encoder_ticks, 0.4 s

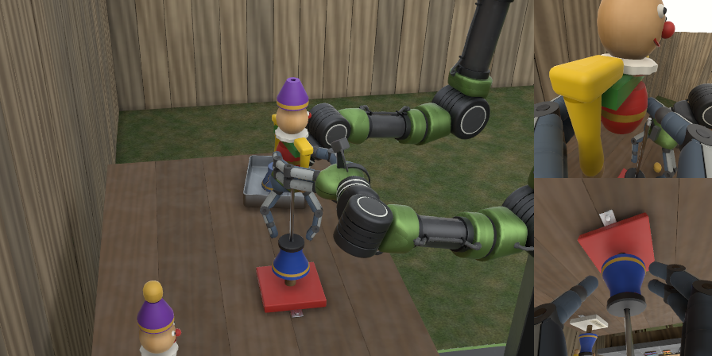R joints -17 3 100 -4 -60 -142, 545 -40 122, 5 36 -93, -98 21 3, 58, tips 0 -38 145, 12 38 146, -12 37 147. L joints 11 8 100 95 -106 19, 569 78 371, 56 -83 0, -83 -56 0, 48, tips 0 32 145, 12 -32 146, -12 -32 147. Torso joints 666. Base. Camera 774 1148 991, -12 -84 -52, -99 14 0
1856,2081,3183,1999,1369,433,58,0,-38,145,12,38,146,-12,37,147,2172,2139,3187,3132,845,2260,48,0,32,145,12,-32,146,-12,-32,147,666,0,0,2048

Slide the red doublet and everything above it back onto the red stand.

1905,2066,3176,1929,1309,334,36,0,-27,145,12,27,146,-12,27,146,2083,2175,3128,3139,803,2243,32,0,14,141,12,-17,143,-12,-17,143,666,0,0,2048
